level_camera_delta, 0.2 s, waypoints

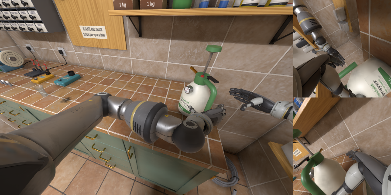R 378 276 327, -90 30 33, 35 4 93, 81, tips 13 -31 89, 18 110 90, 4 111 91, -10 111 87, -26 105 70. L 225 282 268, 18 26 95, -98 -3 20, 81, tips 13 10 103, 18 -89 104, 3 -89 106, -11 -90 103, -23 -87 86. Camera 443, 0 64 77, 100 0 0

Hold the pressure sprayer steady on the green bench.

R502505529503509496500t499501500i500500500m500500500r500500500l500501499 L538501509500490501500t500500500i500500500r500500500l500499499
